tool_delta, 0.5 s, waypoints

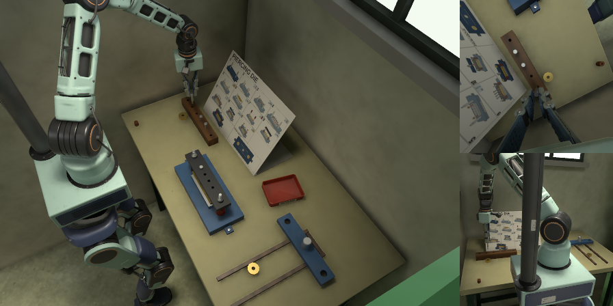R -134 963 1022, 0 100 0, -97 0 -24, 12. Base. Camera 1099, 1 80 60, 100 -2 0

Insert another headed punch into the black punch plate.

R607483446500500500488
